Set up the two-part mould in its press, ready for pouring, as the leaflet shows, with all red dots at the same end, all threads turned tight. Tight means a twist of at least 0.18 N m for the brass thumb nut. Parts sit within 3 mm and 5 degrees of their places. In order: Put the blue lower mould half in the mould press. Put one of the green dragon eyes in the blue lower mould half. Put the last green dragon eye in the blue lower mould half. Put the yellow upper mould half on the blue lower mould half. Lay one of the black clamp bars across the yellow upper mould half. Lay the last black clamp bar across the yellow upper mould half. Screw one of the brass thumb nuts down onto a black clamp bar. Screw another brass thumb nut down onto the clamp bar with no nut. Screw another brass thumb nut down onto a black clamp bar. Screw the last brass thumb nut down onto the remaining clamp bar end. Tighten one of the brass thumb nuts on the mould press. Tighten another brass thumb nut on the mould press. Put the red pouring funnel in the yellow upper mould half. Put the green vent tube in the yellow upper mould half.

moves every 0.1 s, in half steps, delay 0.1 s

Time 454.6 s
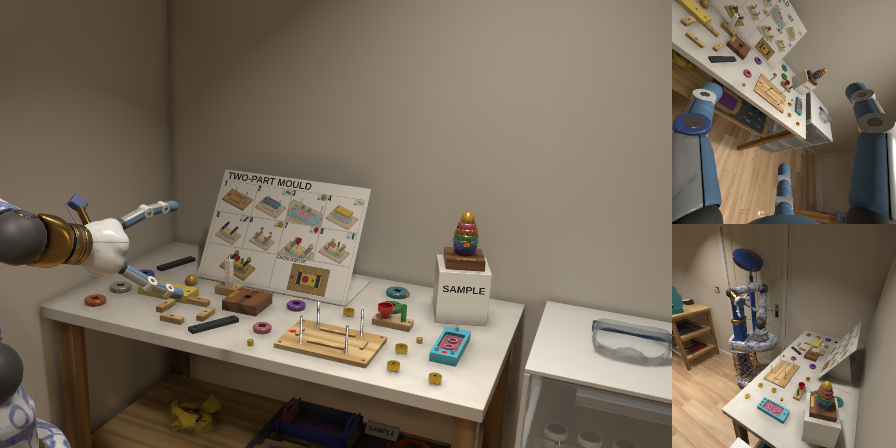C517 R431599531553534578583464458142t500418647i571541647m429541647e335575533

hold
R500496500
R500486500e500488500
R500474500e500472500
R500462500e500460500
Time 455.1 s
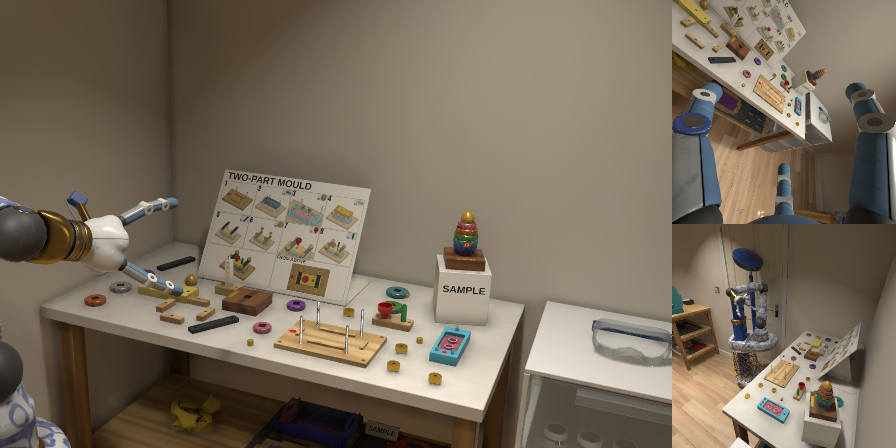C517 R431596531553534577583464458142t500418647i571541647m429541647e335573533

R500452500e500458500
R500446500e500458500
R500452500e500458500
R500458500e500458500
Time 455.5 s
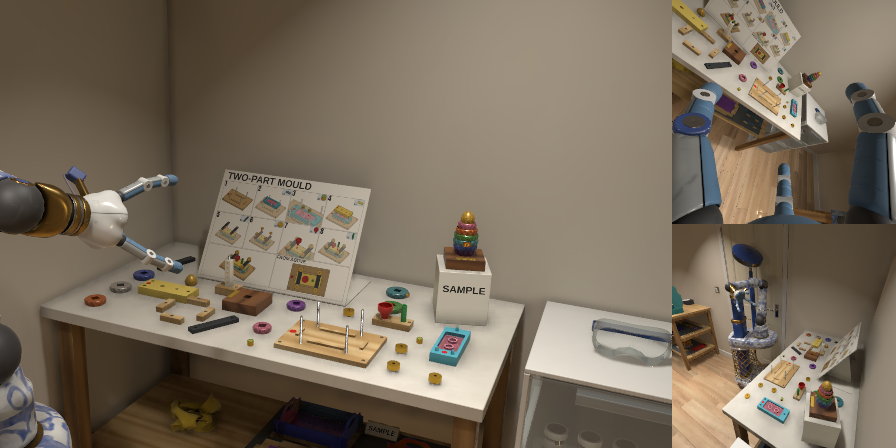C517 R431586531553534577583464458142t500418647i571541647m429541647e335564533

R500458500e500458500
R500458500e500458500
R500458502e500458500
R500458502e500458500
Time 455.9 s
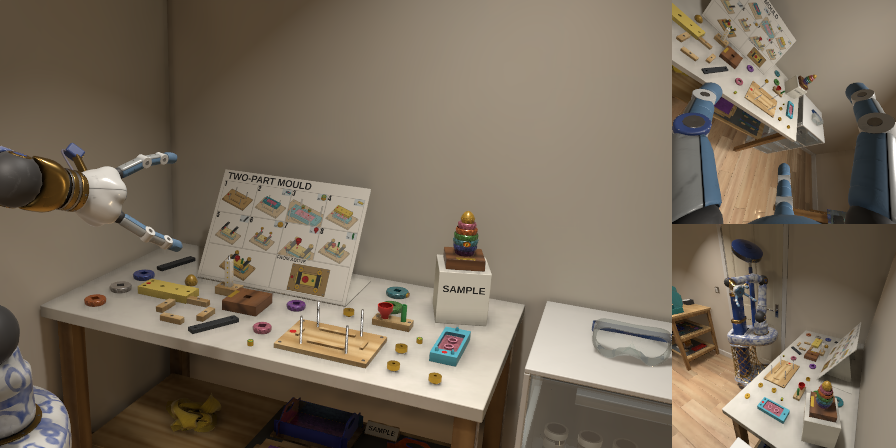C517 R431575531553534577583464458142t500418647i571541647m429541647e335555533

R500458500e500458500
R500460500e500458500
R500460500e500458500
R500458500e500458500
